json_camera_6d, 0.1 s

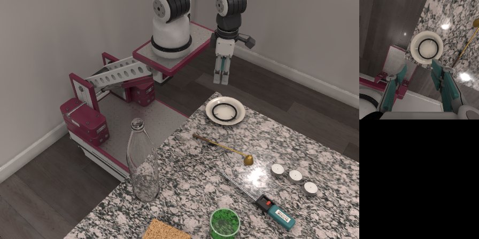R 140 -154 1081, 0 68 73, -23 72 -66, 59. Camera 1752, 0 -68 -74
{"arm": {"position": [0.140, -0.154, 1.081], "rotation": [0.974, 0.166, -0.153, -0.226, 0.715, -0.661], "gripper": 0.059}}

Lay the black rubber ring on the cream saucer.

{"arm": {"position": [0.136, -0.164, 1.072], "rotation": [0.974, 0.169, -0.149, -0.226, 0.718, -0.659], "gripper": 0.061}}
